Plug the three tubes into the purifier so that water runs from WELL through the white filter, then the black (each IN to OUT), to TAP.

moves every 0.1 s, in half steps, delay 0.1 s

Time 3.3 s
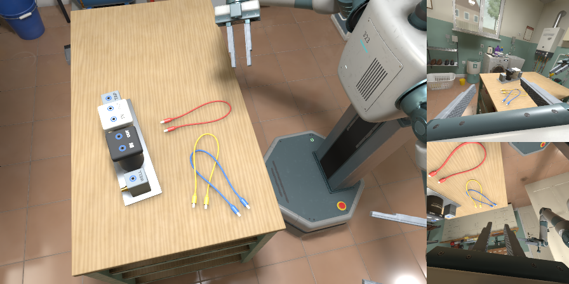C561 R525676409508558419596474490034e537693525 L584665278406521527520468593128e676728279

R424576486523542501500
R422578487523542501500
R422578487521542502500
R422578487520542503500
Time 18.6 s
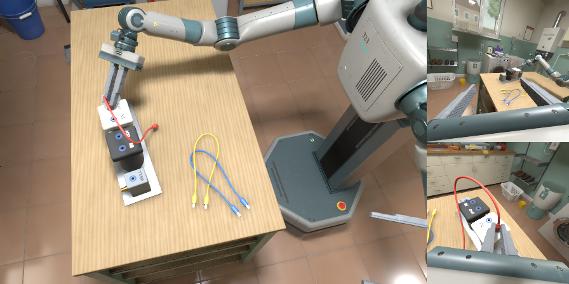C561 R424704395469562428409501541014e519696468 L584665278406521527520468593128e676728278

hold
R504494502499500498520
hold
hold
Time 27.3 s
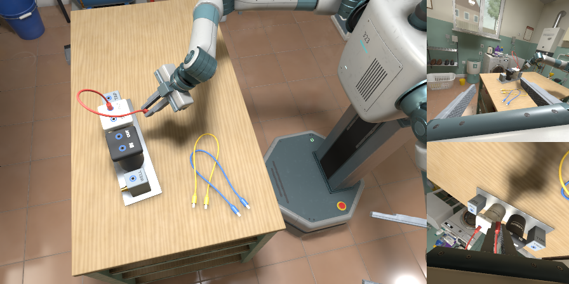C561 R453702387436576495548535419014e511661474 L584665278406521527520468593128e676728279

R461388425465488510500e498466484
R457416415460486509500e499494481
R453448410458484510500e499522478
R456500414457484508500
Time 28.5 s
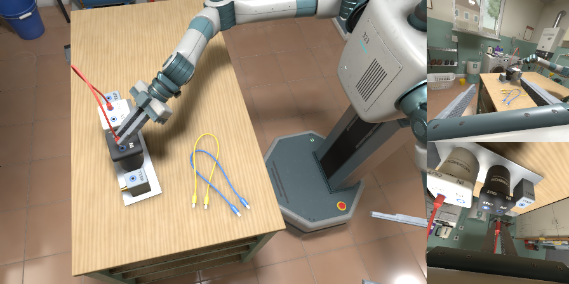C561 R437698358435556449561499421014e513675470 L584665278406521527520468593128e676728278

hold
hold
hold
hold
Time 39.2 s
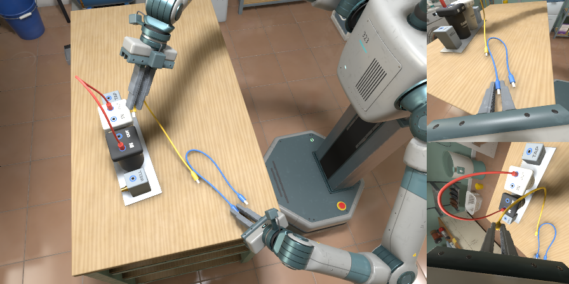C561 R451670370464579450570558541014e513638478 L525743321454566559579500562014e635731276

R451442528529478534500
R455454520529478531500
R463470509531478530500
R470482499531478530500
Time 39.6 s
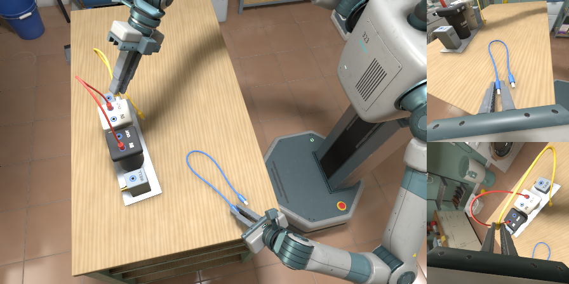C561 R442660374455579458552561559014e514630475 L525743321454566559579500562014e634731276

R476498490532478528500
R483508480532478528500
R489526471533480526500
R497540461535480524500
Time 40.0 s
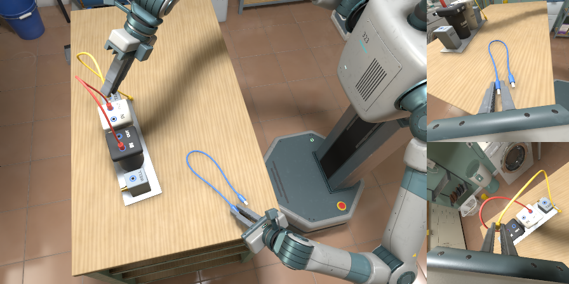C561 R437660372447578467533555577014e514626468 L525743321454566559579500562014e634731276

R502556452535480524500
R509568444536478523500
R516582437536478523500
R522592431537480521500
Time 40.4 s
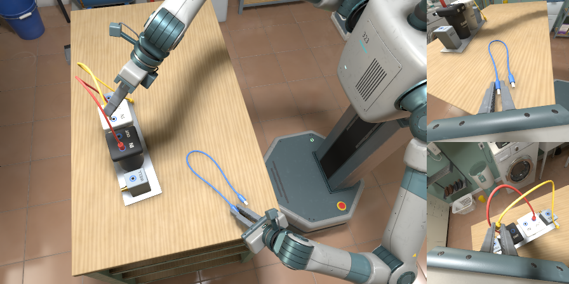C561 R437671363440576476516541590014e515627458 L525743321454566559579500562014e634731276

R525600428536480519500
R528602429534482517500
R529606433533484516500
R528604439530484515500
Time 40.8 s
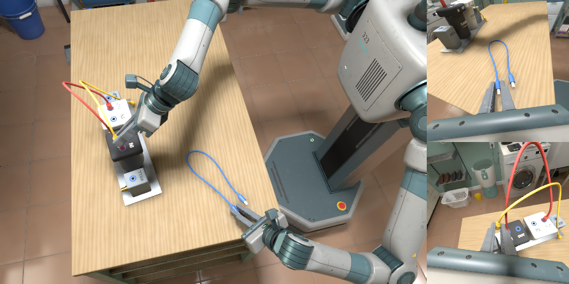C561 R441688350434574485501521598014e516633443 L525744321454566559579500562014e634731276

R527600449528486512500
R523588459524488510500
R518574473517490507500
R510558483511494505500
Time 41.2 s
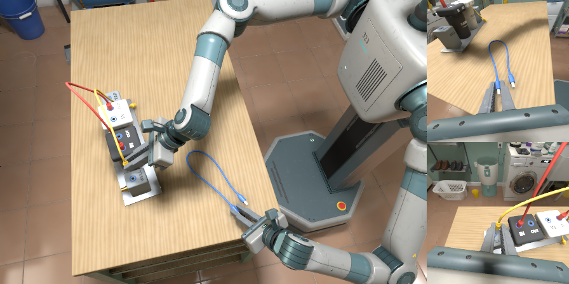C561 R445705341430571492493504600014e519642428 L525744321454566559579500562014e634731276

R505534494507498503500
hold
R504502502
hold
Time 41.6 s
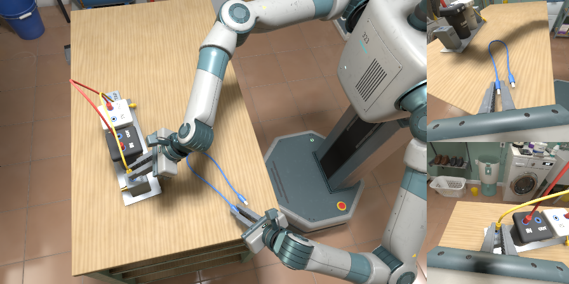C561 R446712339429570493491500600014e520646424 L525743321454566559579500562014e634731276

R502498503
hold
hold
hold
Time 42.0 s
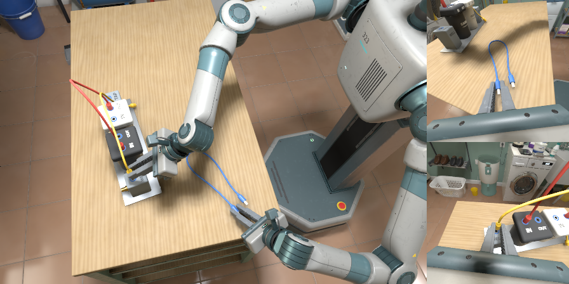C561 R446712339429570493491500600014e520646423 L525744321454566559579500562014e634731276

R502496503
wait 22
R502498503
R502506503
R503514500
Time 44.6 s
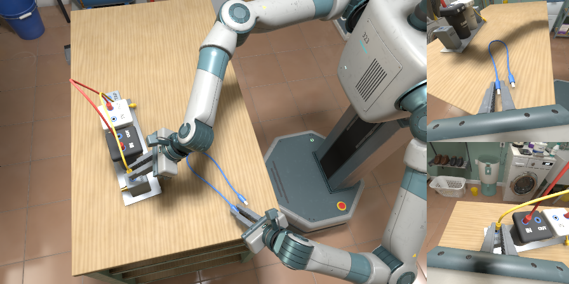C561 R446712339429570493491500600014e520646424 L525743321454566559579500562014e634731276

R503518500
R503516500
R501516502501498502500
R502520503
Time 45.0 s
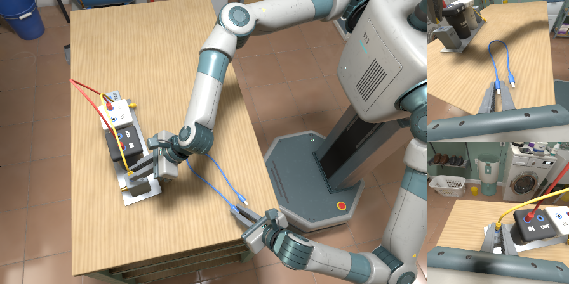C561 R446715339429570494491500600014e520648423 L525744321454566559579500562014e634731276

R502524503
R502526503
R502532503
R502534503
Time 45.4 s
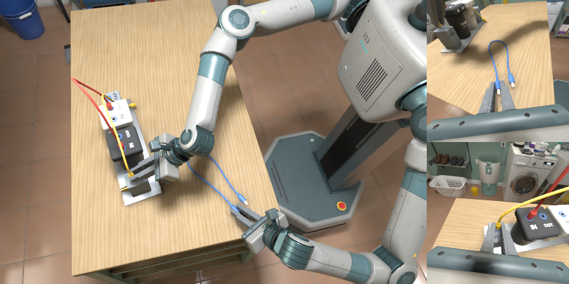C561 R446718339428569493490500599014e520650423 L525743321454566559579500562014e634731276

R502532503
hold
R502524503
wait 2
R502508503
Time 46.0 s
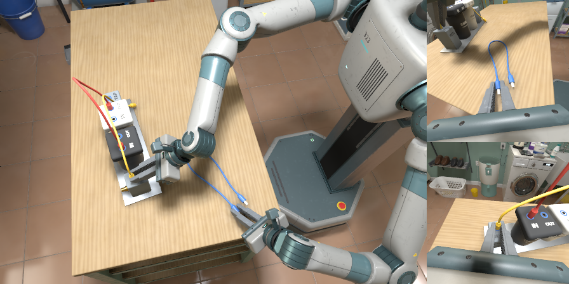C561 R446719339427568493490500600014e520652422 L525743321454566559579500562014e634731276

R502496503
R502494503
hold
hold
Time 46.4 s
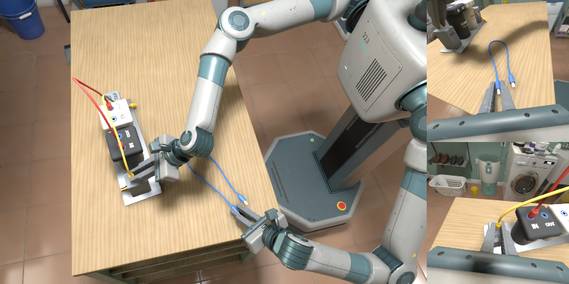C561 R446719339429570493490500599014e520651422 L525744321454566559579500562014e634731276

hold
hold
R502494503500500500520 L502498503500500500520
hold
hold
